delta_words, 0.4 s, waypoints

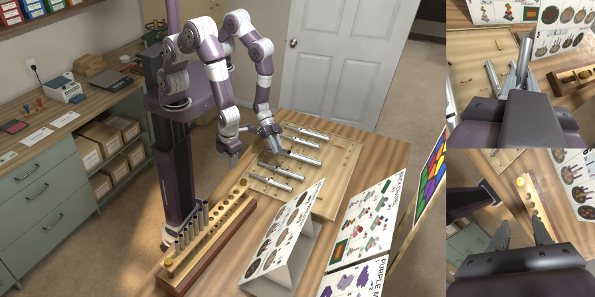R 18 828 936, 1 99 12, 59 10 -80, 46. L 250 965 1162, 33 58 -75, -86 -14 -49, 22. Base. Camera 1147, 0 63 77, 100 0 0

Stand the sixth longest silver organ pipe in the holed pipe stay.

R right 50 up 22 away 88 tipaway 7 cw 16 tipright 1 L left 61 up 50 near 30 tipnear 18 cw 18 tipright 9 close 8 B500500500
